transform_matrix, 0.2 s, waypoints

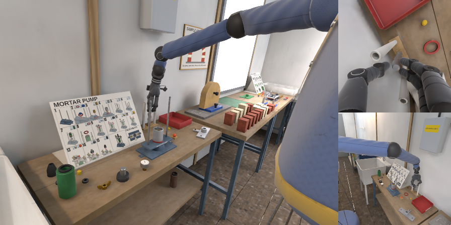R 996 -453 136, 21 1 -98, -85 50 -18, 24, tips 0 -24 176, 15 22 178, -15 22 178. Base. Camera 149 402 528, 59 -74 -33, -76 -65 9
matrix: -0.486 -0.849 0.207 0.996 -0.867 0.498 0.007 -0.453 -0.109 -0.176 -0.978 0.136; gripper: 0.024; thumb: 0.000 -0.024 0.176; index: 0.015 0.022 0.178; middle: -0.015 0.022 0.178
base: 0.000 0.000 0.000

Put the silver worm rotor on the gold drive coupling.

matrix: -0.486 -0.848 0.210 0.997 -0.867 0.499 0.007 -0.454 -0.111 -0.179 -0.978 0.131; index: 0.015 0.023 0.178; middle: -0.015 0.023 0.178
